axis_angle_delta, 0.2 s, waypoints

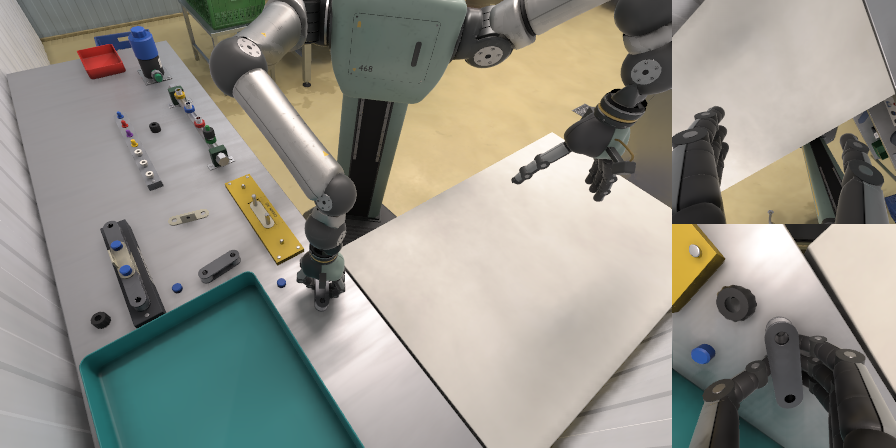R 609 -103 22, -1 0 -100, -10 100 0, 14, tips 0 -16 143, 23 18 146, 0 16 146, -23 18 147. L 478 337 315, 0 0 -100, 0 -100 0, 126, tips 0 76 145, 23 -74 147, 0 -74 147, -23 -74 147. Base. Camera 984 -79 765, -60 -1 -80, -9 99 6

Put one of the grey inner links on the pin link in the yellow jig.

right position: 0.0 -0.1 2.9; rotation: -0.69 -0.68 -0.25 0.1; gripper: 0.1; thumb: 0.0 1.1 -0.4; index: 0.0 -0.9 -0.3; middle: 0.0 -0.7 -0.2; ring: 0.0 -1.0 -0.4
left position: 0.0 0.1 0.0; rotation: 0.48 -0.88 0.02 0.1
base: 0.0 0.0 0.0
